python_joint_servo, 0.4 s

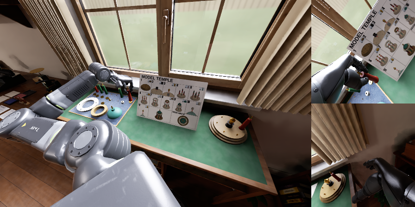R joints 69 50 -62 78 -78 41 -146, 627 -196 199, 1 80 -60, 100 -4 -4, 96, tips 15 -12 123, 21 106 124, 4 106 125, -13 107 122, -28 104 102. L joints 108 130 -91 117 79 -60 -2, 236 616 202, 7 17 -98, -97 -22 -10, 10, tips 14 -30 124, 24 -55 126, 6 -56 125, -10 -43 56, -22 -42 51. Torso joints 270. Base. Head 54 41. Camera 69 69 585, 41 61 -68, 80 -59 -5
right.servo_j([1.209, 0.867, -1.081, 1.360, -1.359, 0.721, -2.553])
right.gripper.move(0.096)
right.move_thumb(0.015, -0.012, 0.123)
right.move_index(0.021, 0.106, 0.124)
right.move_middle(0.004, 0.106, 0.125)
right.move_ring(-0.013, 0.107, 0.122)
right.move_little(-0.028, 0.104, 0.102)
left.servo_j([1.885, 2.276, -1.593, 2.048, 1.372, -1.046, -0.036])
left.gripper.move(0.010)
left.move_thumb(0.014, -0.030, 0.124)
left.move_index(0.024, -0.055, 0.126)
left.move_middle(0.006, -0.056, 0.125)
left.move_ring(-0.010, -0.043, 0.056)
left.move_little(-0.022, -0.042, 0.051)
torso.move(0.270)
base.move(0.000, 0.000, 0.000)
head.move(0.938, 0.714)

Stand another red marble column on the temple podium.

right.servo_j([1.214, 0.869, -1.081, 1.363, -1.360, 0.724, -2.548])
left.servo_j([1.897, 2.195, -1.585, 2.170, 1.539, -1.061, -0.171])
left.gripper.move(0.000)
left.move_thumb(0.017, -0.048, 0.119)
left.move_index(0.022, -0.045, 0.122)
left.move_middle(0.005, -0.049, 0.121)
left.move_ring(-0.010, -0.044, 0.055)
torso.move(0.268)
